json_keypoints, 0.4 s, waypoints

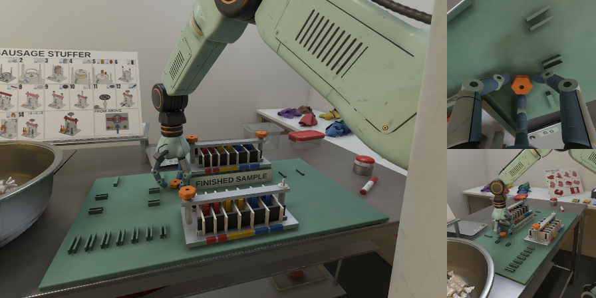R 549 167 893, 0 0 -100, 89 45 0, 47, tips 0 -31 147, 27 16 147, -27 16 146. Base. Camera -62 267 1225, 86 -36 -35, -38 -92 2
{"arm": {"points": [549.0, 167.2, 1013.4, 519.2, 152.3, 893.4, 578.8, 182.4, 893.4], "thumb": [0.0, -31.1, 146.9], "index": [27.3, 15.6, 146.6], "middle": [-27.0, 16.3, 146.2]}, "base": [0.0, 0.0, 0.000]}

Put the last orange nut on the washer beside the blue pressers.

{"arm": {"points": [548.5, 167.8, 1013.4, 525.7, 155.8, 893.4, 572.3, 178.7, 893.5], "thumb": [0.0, -20.7, 146.9], "index": [20.8, 12.3, 146.6], "middle": [-21.1, 12.4, 147.2]}, "base": [0.4, 0.3, 0.000]}
